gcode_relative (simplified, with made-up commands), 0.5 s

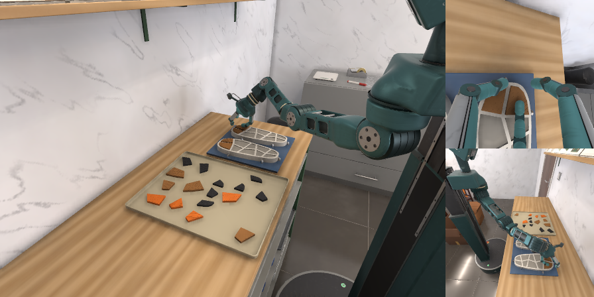R 465 -588 68, 33 -44 -84, -74 -67 6, 46, tips 0 -32 152, 27 16 152, -27 16 152. Base. Camera 416 602 622, 9 -85 -51, -99 -11 1

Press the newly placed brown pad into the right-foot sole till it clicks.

G91 G1 X-3.0 Y-3.6 Z-22.7 A0.0 B0.0 C0.0 S48.3
M100 (middle) -1.1 0.6 0.6
